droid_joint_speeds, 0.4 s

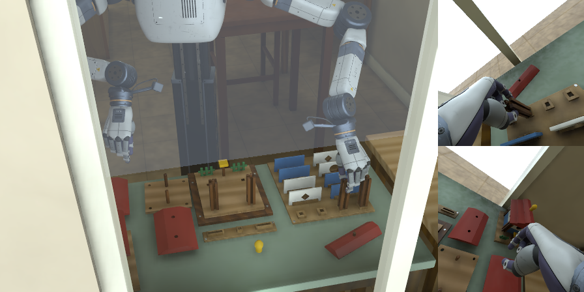R joints 68 38 -87 111 34 -77 78, 548 -108 200, 0 0 -100, 100 0 0, 11, tips 15 28 125, 15 65 125, 6 43 74, -10 40 66, -21 39 59. L joints 33 70 -58 88 40 -41 57, 540 501 94, 0 0 -100, -94 -35 0, 6, tips 14 -34 124, 18 -66 124, 6 -44 74, -10 -40 66, -21 -39 60. Torso joints 832. Base. Camera 1729 257 1066, -81 -8 -57, -6 100 -4

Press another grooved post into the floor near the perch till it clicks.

[0.00, 0.00, 0.00, 0.00, 0.00, 0.00, 0.00, 0.89, 0.000, 0.000, 0.000, 0.000, 0.000, 0.000, 0.000, 0.000, 0.000, 0.000, 0.000, 0.000, 0.000, 0.000, 0.000, 0.05, 0.10, 0.04, 0.13, 0.10, -0.10, -0.05, 1.00, 0.000, 0.000, 0.000, 0.000, 0.000, 0.000, 0.000, 0.000, 0.000, 0.000, 0.000, 0.000, 0.000, 0.000, 0.000, 0.000, 0.000, 0.000, 0.000]
